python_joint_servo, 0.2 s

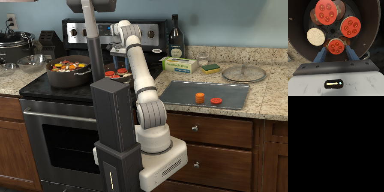R joints -58 43 63 0 75 45, 408 566 100, -1 -1 -100, -23 97 0, 65. Torso joints 461. Base. Camera -996 -1084 923, 62 66 -43, 69 -71 -10
arm.servo_j([-1.018, 0.742, 1.099, 0.005, 1.309, 0.785])
arm.gripper.move(0.065)
torso.move(0.461)
base.move(0.000, 0.000, 0.000)

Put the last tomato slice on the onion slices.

arm.servo_j([-0.986, 0.653, 1.183, 0.005, 1.315, 0.753])
